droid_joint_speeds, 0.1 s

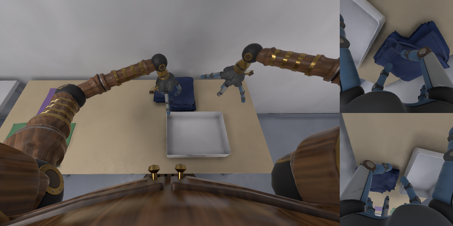R joints 66 86 -109 108 86 -65 -103, 622 -344 1008, 3 16 -99, -83 56 6, 42, tips 0 -30 179, 146 0 157, 0 31 179, -145 0 159. L joints 30 60 -91 98 63 -81 -30, 639 -28 952, 2 -22 -98, 13 97 -21, 41, tips 0 31 179, 146 0 157, 0 -30 179, -146 0 158. Torso joints 480. Base. Camera 102 -4 1705, 46 -1 -89, -3 -100 0

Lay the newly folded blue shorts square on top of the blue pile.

[0.09, -0.01, 0.00, 0.11, 0.01, -0.02, 0.18, 0.79, 0.000, 0.000, 0.000, 0.000, 0.000, 0.000, 0.000, 0.000, 0.000, 0.000, 0.000, 0.000, 0.12, -0.17, 0.05, 0.00, 0.02, 0.05, 0.25, 0.79, 0.000, 0.000, 0.000, 0.000, 0.000, 0.000, 0.000, 0.000, 0.000, 0.000, 0.000, 0.000, 0.000, 0.000, 0.000, 0.00]
